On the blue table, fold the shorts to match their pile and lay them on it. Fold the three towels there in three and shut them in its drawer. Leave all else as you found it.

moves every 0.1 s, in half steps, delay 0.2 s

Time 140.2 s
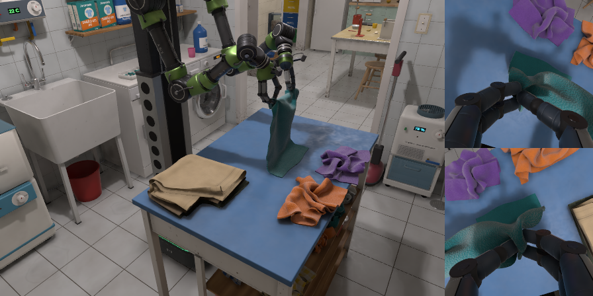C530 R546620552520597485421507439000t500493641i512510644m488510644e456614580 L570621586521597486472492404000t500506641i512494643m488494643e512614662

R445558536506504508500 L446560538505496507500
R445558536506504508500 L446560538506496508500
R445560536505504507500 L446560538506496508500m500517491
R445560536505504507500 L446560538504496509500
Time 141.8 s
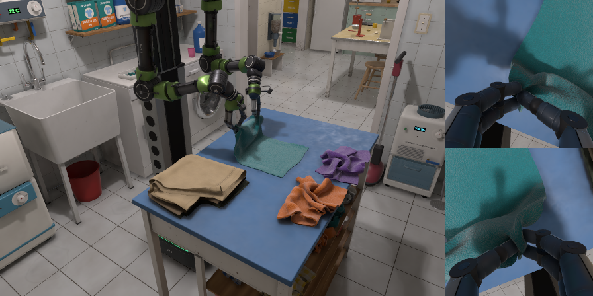C530 R511661576506600495417502445000t500493641i512510644m488510644e414619599 L535661610507600495478497402000t500506641i512494643m488494643e481619694

R446564535503496505500 L448564537503504505500
R446564535503494505500 L448564537503508505500
R446562535503492505500 L449562538505508504500
R450556533503492505500 L451558534505508504500
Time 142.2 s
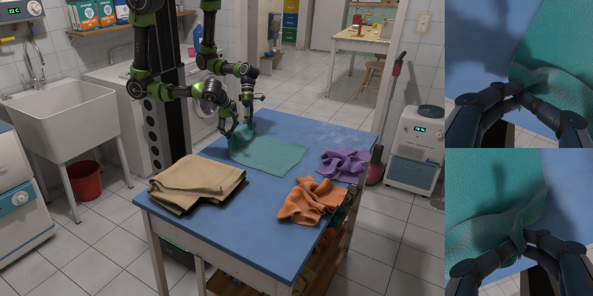C530 R502671582503600497417501444000t500493641i512510644m488510644e405617601 L527672616504600497477498403000t500506641i512494643m488494643e476617701

R455550529502492503500 L457552530503506505500
R464540522501494504500 L466542524502506503500
R473532517 L477530519502504503500
R485518510501498502500 L485518513
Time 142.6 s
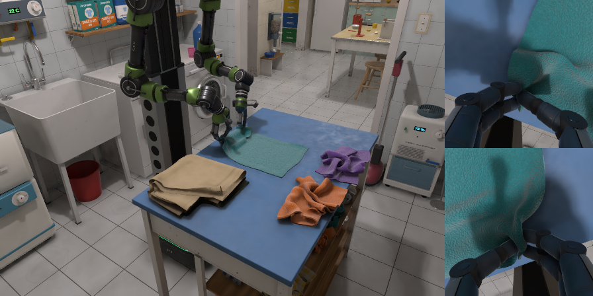C530 R494680587501600499420500440000t500493641i512510644m488510644e399615603 L519681621501600499473500404000t500506641i512494643m488494643e472616707

hold
hold
hold
hold
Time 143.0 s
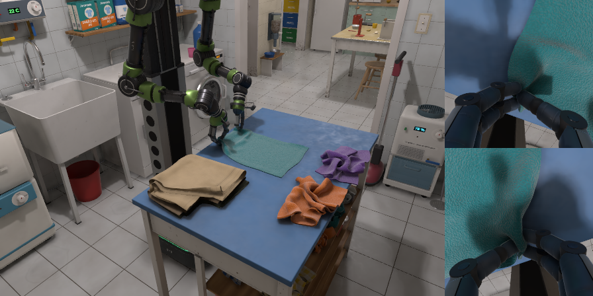C530 R492683589500600500421500439000t500493641i512510644m488510644e396615603 L516684623500600500472500404000t500506641i512494643m488494643e471615709

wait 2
R499512498498488501500 L502510499499512498500
R499522498500478500500t500522487i500482492m500480491 L502516499499522498500t500480488i500516492m500516492
R499520498500478500500t500521488i500483492m500481491 L502516499500522500500t500483491i500513494m500513494
R499512498t500519490i500485493m500484492 L501510502t500484492i500512495m500512495
Rt500514494i500489496m500488495 Lt500489495i500508497m500508497
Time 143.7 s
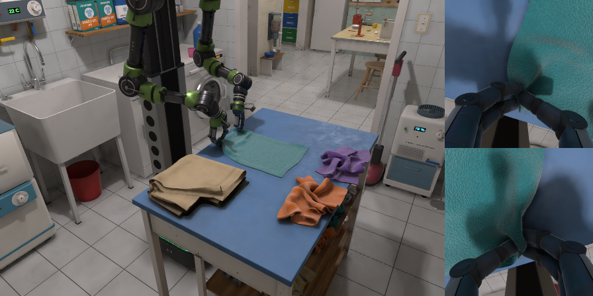C530 R491686589500600500426500433000t500493641i512510644m488510645e398615603 L516686623500600500464500407000t500506641i512494644m488494644e472615708

R498502497t500511495i500491497m500490496 L502504503t500501501i500498501m500498501
R497502495t500507498i500495498m500494498 L502504503t500509503i500492502m500492502
R497502495t500497501i500502500m500502500 L503504505t500512504i500490502m500490502
R497502495t500489503i500508501m500508501 L503502505t500512504i500490502m500491502
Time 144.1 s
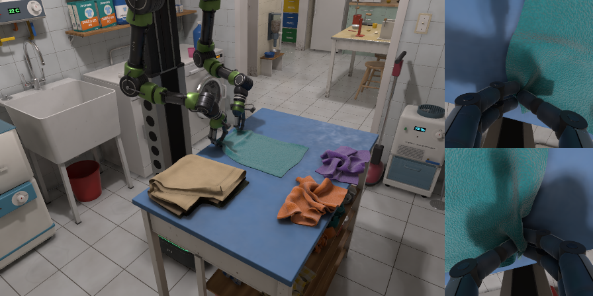C530 R491686589500600500427500431001t500492642i512510645m488510645e398615603 L516686624500600500462500408000t500508642i512492645m488492645e472615707

R497502495t500489503 L502500506t500512503i500491501m500494501
R495502493t500487502i500509501m500510501 L502502506t500512502i500491501m500496500
R494500495t500489502i500505501m500506501 L502502506t500512502i500492501m500497500
R494500495t500488501i500505500m500505500 L503504505t500511501i500497500m500497500
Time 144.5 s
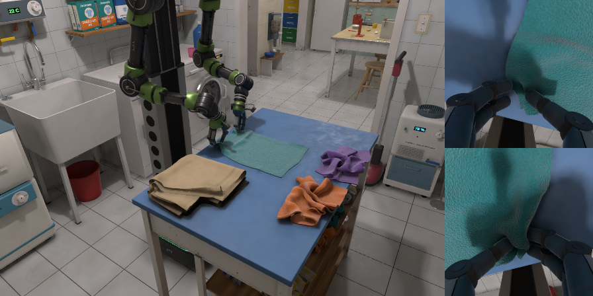C530 R490686588500600500428500431017t500483645i512517646m488517646e398615604 L517686624500600500462500408019t500518645i512482647m488482647e471615707

R494500495t500489501i500504500m500504500 L505504507t500511501i500498500m500495500
R495502493t500489500i500505500m500504500 L505504507m500496500
R495502493t500490500i500505500m500505500 L503502508t500509500i500497500m500495500
R495502493t500492500i500505500m500505500 L502502506t500507500m500497500
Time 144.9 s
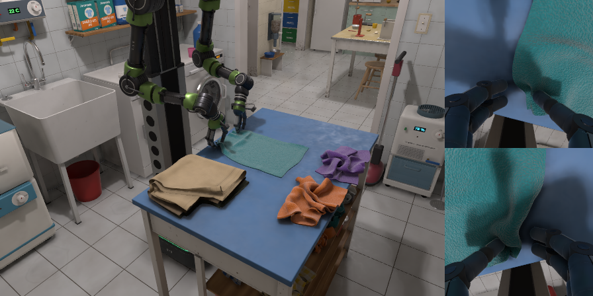C530 R489686587500600500428500431035t500472646i512524646m488524646e397615605 L517686626500600500462500408033t500528646i512477647m488478647e470615707

R494500492t500492500i500506500m500506500 L503504505t500507500i500496500m500496500
R494500492i500504500 L502502503
R494500492t500493500i500505500m500505500 L502502503t500505500i500496500m500496500
R494502495t500496500 L502502503
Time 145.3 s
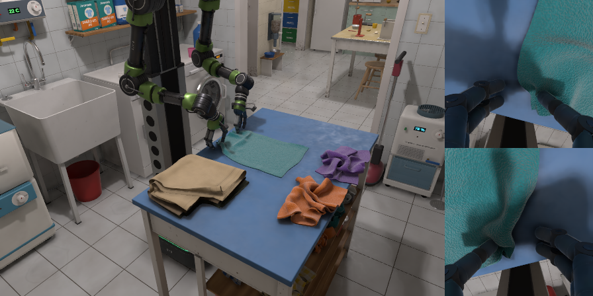C530 R488686586500600500427500431050t500463645i512530647m488530647e397615606 L518686627500600500462500408043t500533645i512473647m488473647e470615707

R495500493498502501500t500501500i500502500m500502500
R495498493498510501500t500503500i500497500m500497500 L502498499500490500500t500502501
R495492493498520501500t500511499i500491499m500491499 L500492497500480500500t500500501
R497480495500530500500t500505500i500499500m500499500 L501480494500470500500t500499501
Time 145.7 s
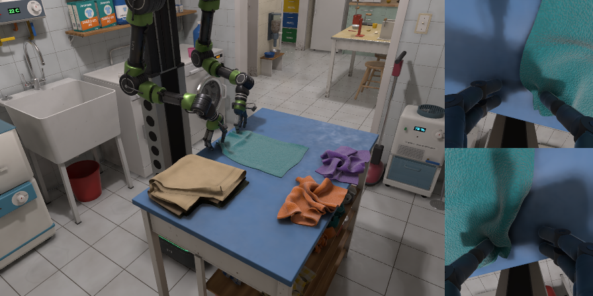C530 R487686585500600500427500431056t500460645i512533646m488533647e397614607 L518686627500600500462500408048t500536645i512470647m488470647e469615707

R498468494500536500500t500505500i500501500m500501500 L501468492502464499500t500498500
R500456493500538500500t500503500i500497500m500497500 L500458490500462500500t500497500
R500454493500536500500t500506499i500493499m500493499 L500456490499464498500t500497500
R499466496500526500500t500501500i500501500m500501500 L500466493499474498500t500497500
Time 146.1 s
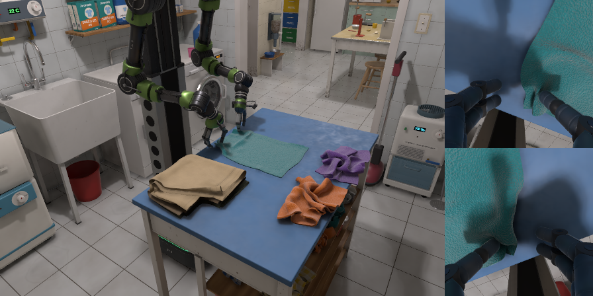C530 R487683584499600500417499444046t500467645i512530646m488530646e395614608 L518683627500600500478500403048t500535646i512470647m488470647e469614709

Rt500499501
L499494498500494500500
hold
hold
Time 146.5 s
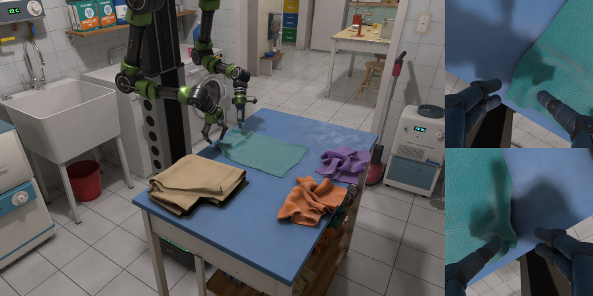C530 R487678583499600500410499457043t500468645i512529646m488529646e392613608 L518678625500600500492500400045t500532646i512470647m488470647e469613712

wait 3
R499502498 L500500500
hold
R500502497
hold
hold
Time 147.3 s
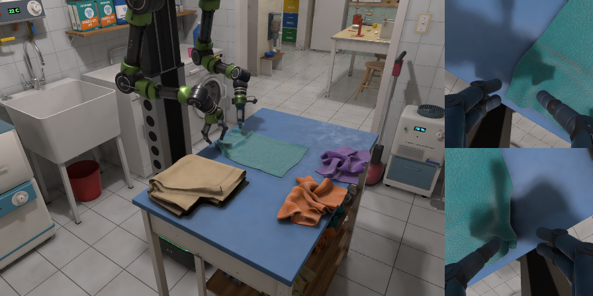C530 R487678583499600500410499457044t500468646i512530646m488530646e392613608 L518678625500600500492500400044t500532646i512470647m488470647e469614712

hold
R500498500500502500500 L505500494500498500500
R503496500 L511500488500496500500
R506492501500504500500 L520500476500492500500
R509488499 L527500469500490500500
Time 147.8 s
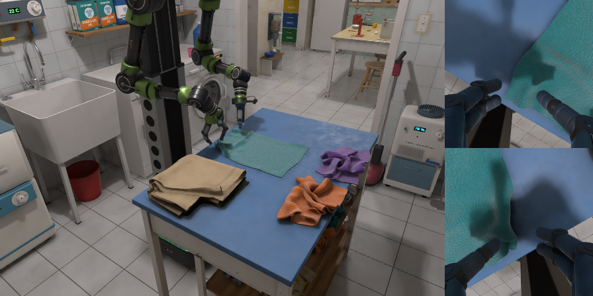C530 R487678582499600500410499457044t500468646i512530646m488530646e393613608 L519678625500600500493500400044t500532646i512470647m488470647e469614711

R510486498500504500500 L535500463500486500500
R512486499500504500500 L539500461500486500500
R510486500500506500500 L540502460500484500500
R508488501500506500500 L542502459500484500500
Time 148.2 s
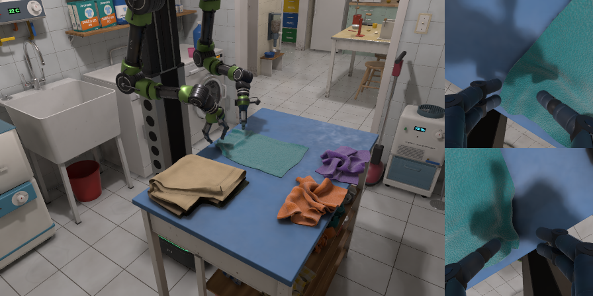C530 R488676582499600500409499458044t500468646i512530646m488530646e393613607 L522678621500600500498500400044t500532646i512470647m488470647e472615707

R507488500500506500500 L540502460500484500500
R507490500500506500500 L541502461502484499500
R504492499500506500500 L541504461502484499500
R503494500 L541504461499484498500
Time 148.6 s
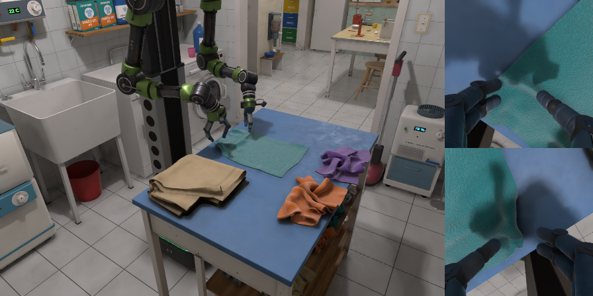C530 R490674582499600500408499461044t500468646i512530646m488530646e394613606 L529678614499600500507500400044t500532646i512470647m488470647e477618701

R503496500500504500500 L541506461499486498500
L542508463499490498500
L547512462
L547518462
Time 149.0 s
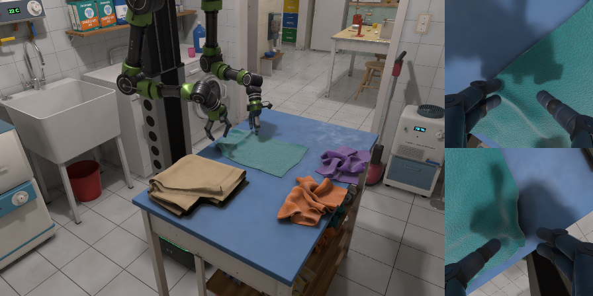C530 R491673582499600500407499464044t500468646i512530646m488530646e394614606 L537680606500600500516500401044t500532646i512470647m488470647e484619692

R498500501 L540528470
L527536479
L517532496
L514522510
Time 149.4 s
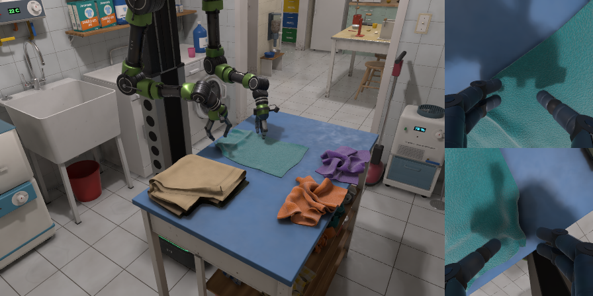C530 R491673582499600500406499465044t500468646i512530646m488530646e394614606 L545683600500600500518500402044t500532646i512470647m488470647e489620685

L521512529
L529506548m500499500
L537506560i500499500
L539504563t500500499i500498500
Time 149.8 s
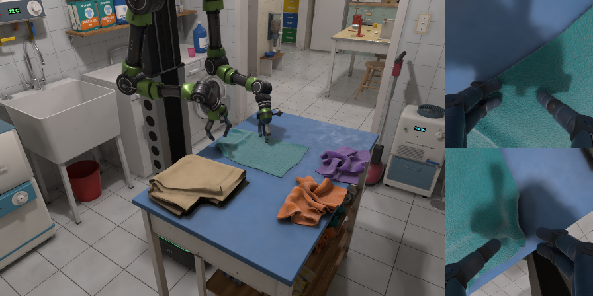C530 R491673582499600500406499465044t500468646i512530646m488530646e394613606 L547686601500600500518500402044t500532646i512471647m488471646e489620684

L533498555m500497500
L522488546i500497500
L509476533t500499500m500496501
R498498501499502498500 L496464525
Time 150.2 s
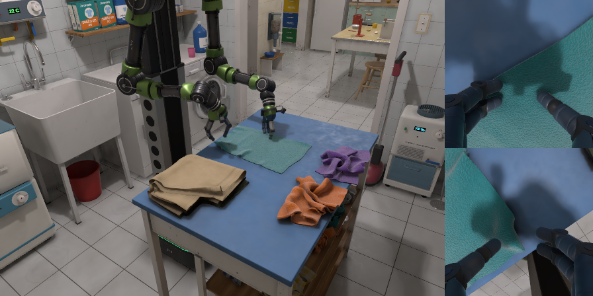C530 R491673582499600500406499465044t500468646i512530646m488530646e394614606 L554686611500600500518500402044t500532645i512471646m488471646e487620686

R498498501499504498500 L486464522i500500501m500500501
R500500503500506500500 L479470522i500501500m500501500
R502500506500506500500 L471478525i500501500
R503502508500506500500 L466482529
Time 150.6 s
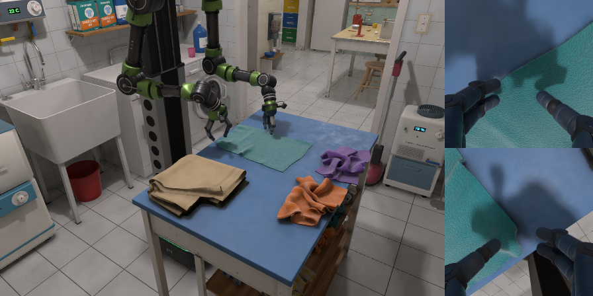C530 R491673582499600500406499466044t500468646i512530646m488530646e394613606 L554681615500600500518500402045t500531645i512469647m488468647e484620689

R504502509 L461484532m500501500
R504502509500506500500 L456488535
R505502511 L449490538
R506502513500506500500 L444492542
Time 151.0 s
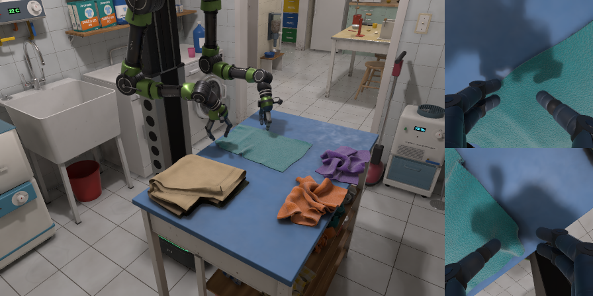C530 R492674583499600500405499469044t500468646i512530646m488530646e394613605 L548678620500600500518500402045t500531645i512469647m488469647e478619694

R506502513 L441494541
R506502513500504500500 L444496539
R505502511500504500500 L454496532
R504502509 L464498525
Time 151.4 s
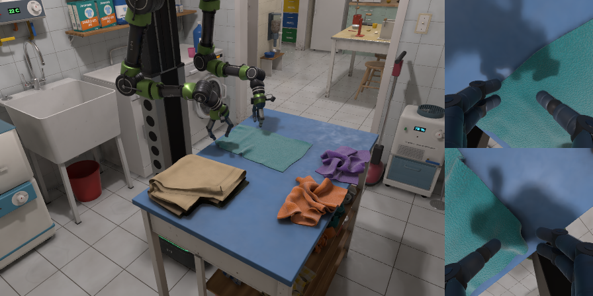C530 R493674585499600500404499471044t500468646i512530646m488530646e394614603 L540677625500600500518500402044t500531645i512469647m488469647e472617699

R503502505
L489500508
hold
hold
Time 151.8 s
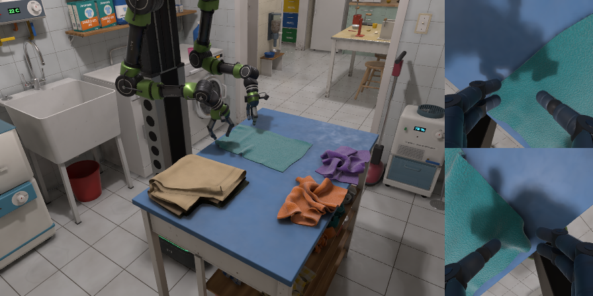C530 R494674586499600500404499473044t500468646i512530646m488530646e394614602 L534677630500600500518500402044t500531645i512469647m488469647e467615705

hold
R499500506 L490500502
R501500512 L481500504
R504504519500502500500 L465504505
R506506523 L456506507
